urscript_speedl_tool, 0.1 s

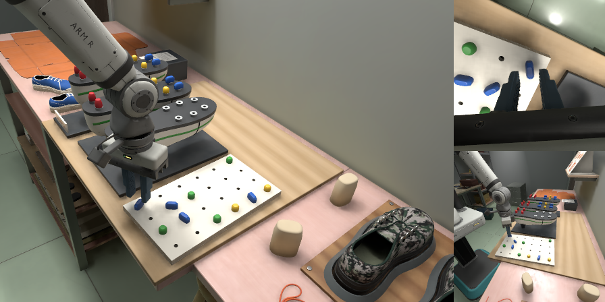R -133 492 513, 0 100 0, -93 0 36, 24. Camera 558, 5 59 81, 100 -9 0

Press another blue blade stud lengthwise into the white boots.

speedl(in_tool([-0.001, -0.007, 0.048, 0.00, 0.00, 0.00]), a=5)
rq_move(199)
